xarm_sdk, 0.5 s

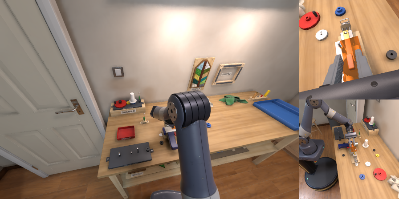R 536 21 933, 25 -75 -61, -94 -33 1, 26. Base. Camera 28 166 1501, 80 11 -59, 14 -99 0
arm.set_servo_cartesian([536.5, 21.2, 932.9, 179.2, -52.1, -70.2])
arm.set_gripper_position(202)
base.move(0.0, 0.0, 0.0)

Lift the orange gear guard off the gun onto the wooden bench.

arm.set_servo_cartesian([536.2, 21.4, 929.4, 180.0, -52.2, -70.8])
arm.set_gripper_position(1)
